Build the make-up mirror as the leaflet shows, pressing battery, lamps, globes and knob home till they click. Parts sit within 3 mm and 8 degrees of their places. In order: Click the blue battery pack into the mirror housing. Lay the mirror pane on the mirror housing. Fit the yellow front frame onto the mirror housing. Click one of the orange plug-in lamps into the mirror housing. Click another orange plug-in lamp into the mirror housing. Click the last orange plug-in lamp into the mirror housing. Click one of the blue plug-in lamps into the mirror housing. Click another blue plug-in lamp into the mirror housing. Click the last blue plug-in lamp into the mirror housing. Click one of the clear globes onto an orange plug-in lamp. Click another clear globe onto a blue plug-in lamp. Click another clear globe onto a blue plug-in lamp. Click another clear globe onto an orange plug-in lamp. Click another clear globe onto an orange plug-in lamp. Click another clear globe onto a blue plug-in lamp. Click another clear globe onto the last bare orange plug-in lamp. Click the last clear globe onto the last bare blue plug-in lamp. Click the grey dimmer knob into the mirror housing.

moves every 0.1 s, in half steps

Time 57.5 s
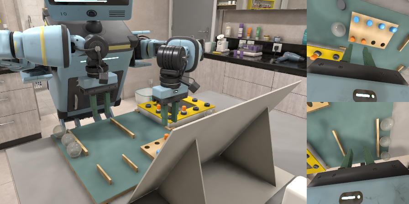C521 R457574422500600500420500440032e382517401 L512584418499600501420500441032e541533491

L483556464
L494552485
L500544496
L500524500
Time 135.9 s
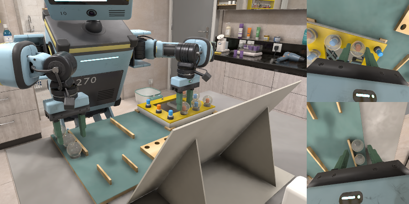C521 R439583397501600500422501437057e362526400 L530585457499600500421500438042e563541526

L500520500499500498500
L500512500
L502512499
hold
hold
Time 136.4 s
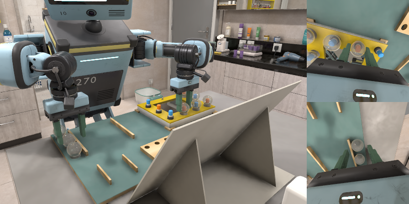C521 R439583397501600500422501437057e362526400 L530586457500600499421500438042e563541526

L502506499501500502515
L502502499
L499498498
hold
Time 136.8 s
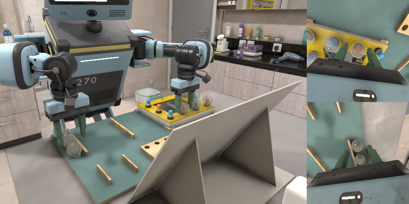C521 R440584397501600500422501437057e362526400 L531586457499600500421500438057e563541526

hold
L500498500
hold
hold
R500488500 L502484499e499486498
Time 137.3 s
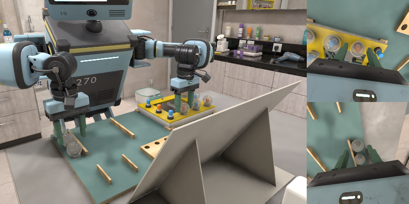C521 R439583397501600500422501437057e362526400 L530586457499600500421499438057e563541526

R500480500 L502464499e499476498
R500492500 L506438504
R500512500 L516424513
R500516500 L542440530
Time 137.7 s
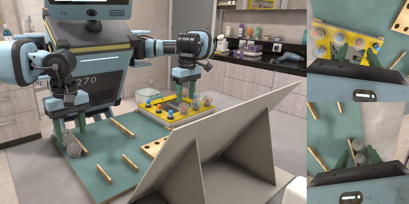C521 R439582397501600500422501437057e362525400 L532574458500600500421499438057e563535526

R500510500 L568466550500502500500
L579492563500504500500
L579510563
L569518554502502499500e507504571
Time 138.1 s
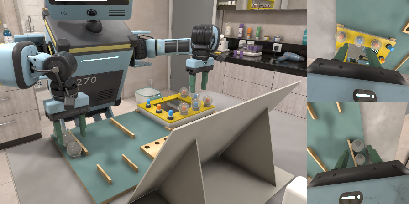C521 R439583397501600500422501437057e362526400 L548571470499600499420499440057e566536542

L556518542
L541516533501502497500
L531514524
L519508514
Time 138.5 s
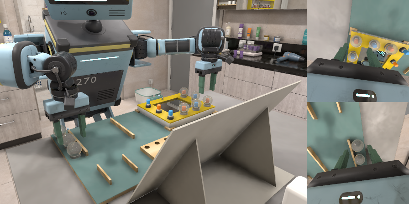C521 R439583397501600500422501437057e362526400 L557574477500600500419500441057e566537551

hold
L502500499
hold
L500500500
hold
R500502500
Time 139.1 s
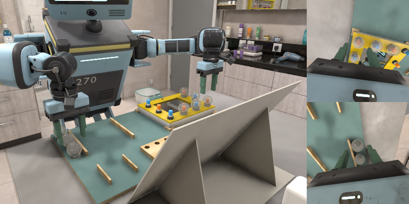C521 R439583397501600500422501437057e362525400 L558575478501600500419501441057e566537552

R501510502
R502522504
R501532502
R500534500
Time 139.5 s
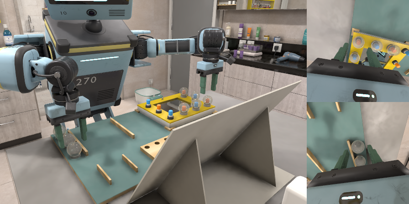C521 R440588397501600500422500437057e362527400 L558575478501600500419501441057e566537552

R500532500
R500526500
R500516500
hold
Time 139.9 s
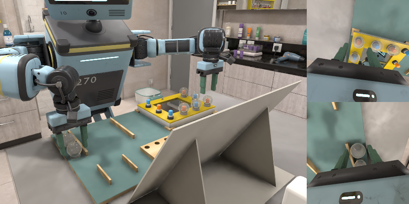C521 R440593397501600500422501437057e363530399 L558575478501600500419501441057e566537552

hold
hold
R500498500501500502474
hold
R500500500
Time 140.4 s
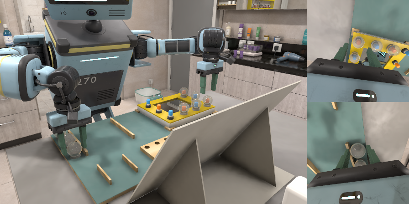C521 R440593397500600500422500437043e363530399 L558575478501600500419501441057e566537552

hold
hold
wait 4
Re500512500
Re499522498
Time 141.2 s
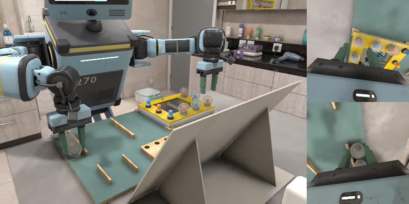C521 R440593397500600500422500437042e363531399 L558575478501600500419501441057e566537552

R500500500e499524498
R500486500e496510500
R500466500e498494501
R511444506
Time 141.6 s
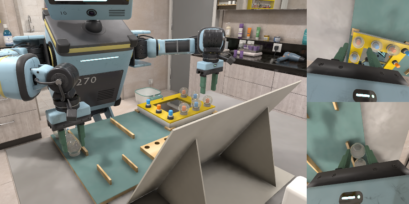C521 R440590397500600500422500437042e362533399 L558575478501600500419501441057e566537552

R528430517
R552438533
R574456545
R586468553e589474501
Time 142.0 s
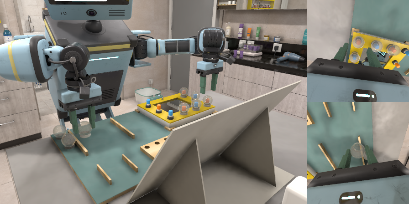C521 R450577404500600500422500437042e373528398 L558575478501600500419501441057e566537552

R590474556e594470507
R591478558
R591482558
R591486558
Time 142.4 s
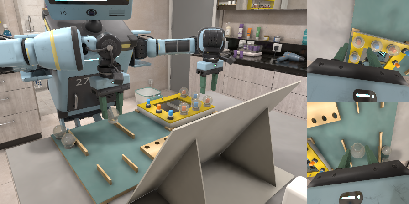C521 R469572416499600500422500437042e394523401 L558575478501600500419501441057e566537552

R592486558
R592488558e593488538
R591490558e594486546
R591492558e587490551
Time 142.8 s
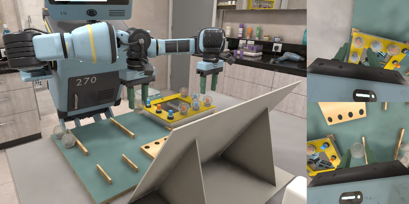C521 R489570429499600500422500437042e415520409 L558575478501600500419501441057e566537552

R591496558
R590500556
R586506553
R572512544
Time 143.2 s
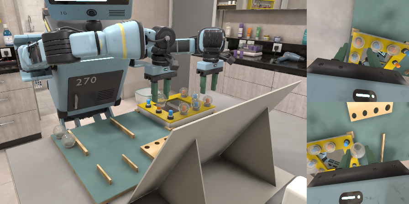C521 R508569441499600500422499437042e434521423 L558575478501600500419501441057e566537552

R552518533e550528544
R529524518
R511528506
R502522499
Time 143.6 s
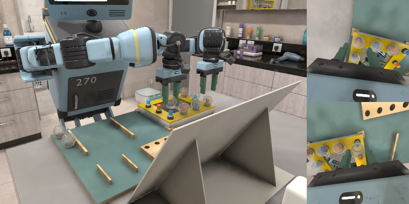C521 R516574446500600500422500437042e441526429 L558575478501600500419501441057e566537552

R500512500
R500504500
R500502500
hold
hold
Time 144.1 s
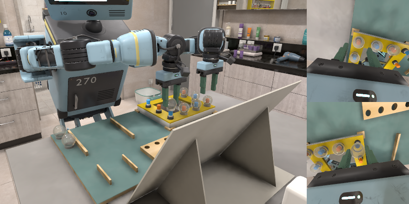C521 R516576446500600500422500437042e441527429 L558575478501600500419501441057e566537552

R500510500
R503520501
R503528501
R501530502
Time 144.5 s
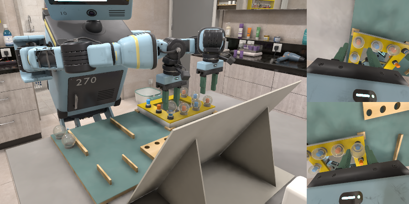C521 R516580446500600500422500437042e442529428 L558575478501600500419501441057e566537552

R499528503
R500524500
R500520500
R500520500
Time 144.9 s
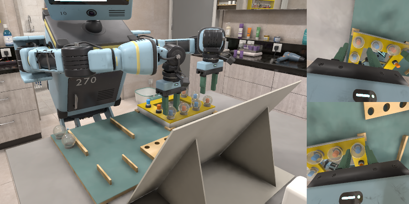C521 R516585446500600500422500437042e442532428 L558575478501600500419501441057e566537552

R500512500
hold
hold
R500504500500500500515
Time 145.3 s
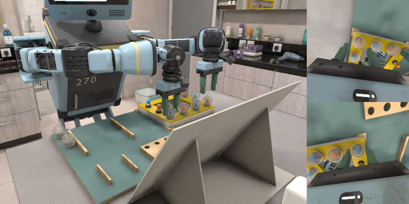C521 R516585446500600500422500437042e441533428 L558575478501600500419501441057e566537552

R500500500
hold
hold
hold
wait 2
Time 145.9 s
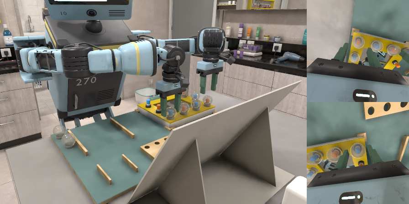C521 R516585446500600500422500437057e441533428 L558575478501600500419501441057e566537552

R500482500
R497460499
R490436496e489460494
R474422489e476452484
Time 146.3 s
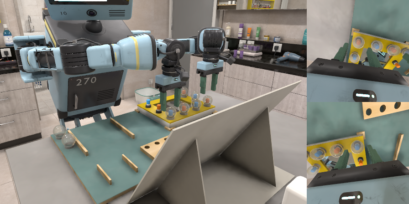C521 R515577446500600500422500437057e440528427 L559575478501600500419501441057e566537552

R445432475e453462459
R419454464500500500500e427474437
R403474457e413486429
R399486459e406490434
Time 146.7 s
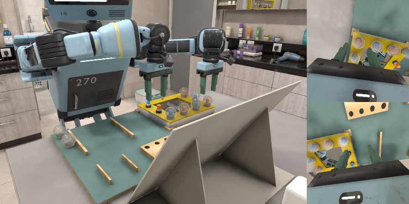C521 R500566439500600499422500437057e426522416 L558575478501600500419501441057e566537552

R397494460
R397502458
R397506458
R397512458
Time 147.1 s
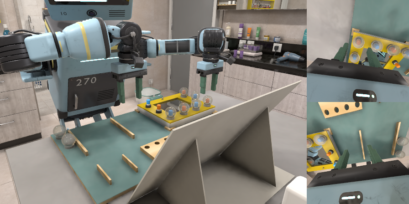C521 R478566430501600499422500437057e405522404 L558575478501600500419500441057e566537552

R397514458
R398516457e391512475
R399520459500500500500e392516483
R399524459e390522490
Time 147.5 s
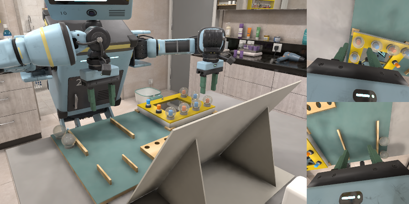C521 R456569421501600499422501437057e382526399 L558575478501600500419500441057e566537552

R399528459e387524498
R404530459e395522506
R417536467e408526512
R436538474e430520513
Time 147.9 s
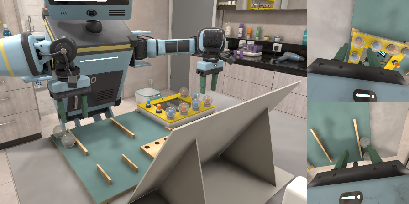C521 R435576413501600500422501437057e359531400 L558575478501600500419501441057e566537552

R464538485e463518509
R485534495
R497524499
R500510500
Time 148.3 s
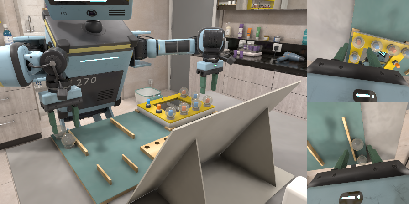C521 R430583411501600500422500437057e354535401 L559575478501600500419501441057e566537552

R500504500
hold
hold
R502510499
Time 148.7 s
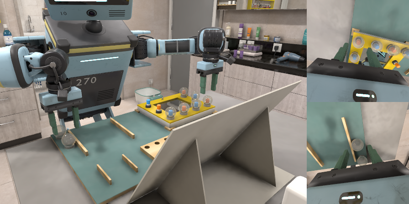C521 R430584411501600500422500437057e354535401 L558575478501600500419501441057e566537552

R504524498
R504534498501500502500
R501536497
R500534500
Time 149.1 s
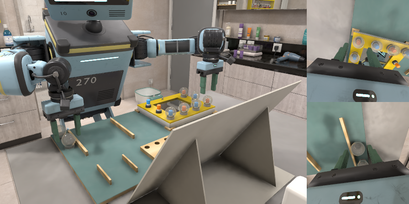C521 R431591410500600500422500437057e355538400 L558575478501600500419501441057e566537552

R500528500
R500516500
hold
hold
R500500500500500500474
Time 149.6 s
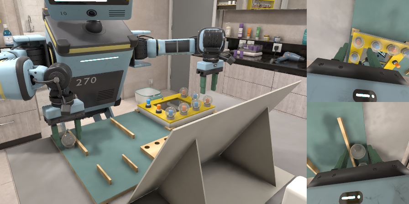C521 R431594410500600500422500437057e354540400 L558575478501600500419501441057e566537552

hold
hold
hold
hold
hold
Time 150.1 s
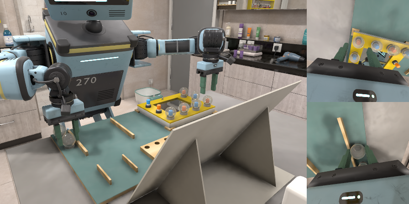C521 R431594410500600500422500437042e354540400 L558575478501600500419501441057e566537552

R500482500
R503462501
R514440507
R530430520e534460493
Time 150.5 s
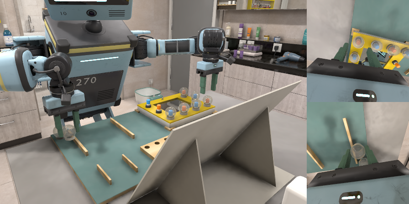C521 R433584411500600500422500437042e356537400 L558575478501600500419501441057e566537552

R554440537
R574458550
R585470556
R589474559
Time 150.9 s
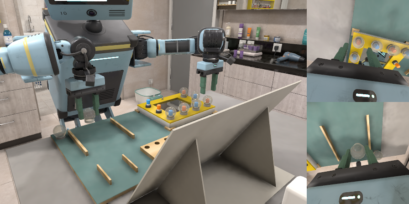C521 R449575422499600500422499437042e374530398 L558575478501600500419501441057e566537552

R589478559e606478507
R589482559e604474516
R589484561
R589486561
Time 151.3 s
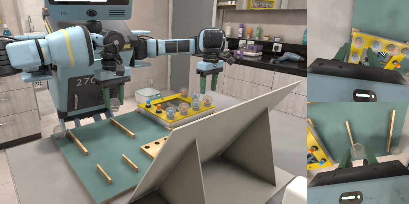C521 R468571435499600500422499437042e397525401 L558575478501600500419501441057e566537552

R589486559
R589492559
R589494561e590490548
R589496561e586490553
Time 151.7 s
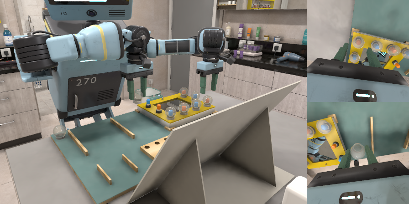C521 R488569448499600500422499437042e418523410 L558575478501600500419501441057e566537552

R586500558e582496558
R580506554e576500560
R565514543e560504551
R547518531
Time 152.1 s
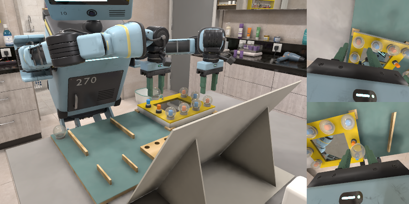C521 R503571459499600500422499437042e434523422 L559575478501600500419501441057e566537552

R526526515
R510526504
R502520499
R499510498
